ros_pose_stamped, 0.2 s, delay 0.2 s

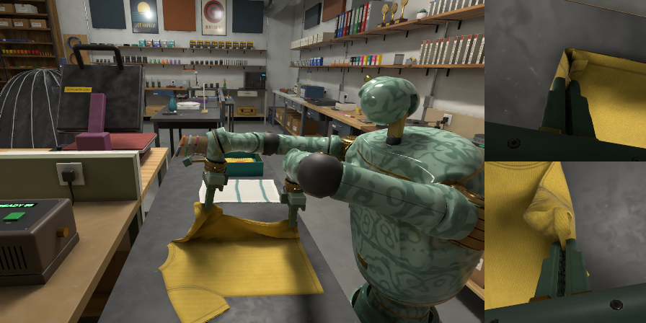R 647 -110 933, 18 3 -98, 16 -99 0, 4. L 372 -94 865, 0 0 -100, 6 100 0, 3. Base. Camera 634 690 1349, -11 -94 -32, -99 11 2
right_pose: {position: {x: 0.6471, y: -0.1102, z: 0.9329}, orientation: {x: -0.993, y: -0.080, z: -0.092, w: 0.005}}
right_gripper: {position: 0.0038}
left_pose: {position: {x: 0.3725, y: -0.0940, z: 0.8650}, orientation: {x: 0.028, y: 1.000, z: 0.002, w: 0.001}}
left_gripper: {position: 0.0028}
base: {forward: 0.0000, left: 0.0000, turn_left: 0.000}

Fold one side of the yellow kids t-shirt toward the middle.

right_pose: {position: {x: 0.6486, y: -0.1310, z: 0.9384}, orientation: {x: -0.995, y: -0.060, z: -0.085, w: 0.001}}
right_gripper: {position: 0.0014}
left_pose: {position: {x: 0.3707, y: -0.1037, z: 0.8648}, orientation: {x: 0.029, y: 1.000, z: 0.003, w: -0.001}}
left_gripper: {position: 0.0026}
base: {forward: 0.0000, left: -0.0001, turn_left: 0.000}
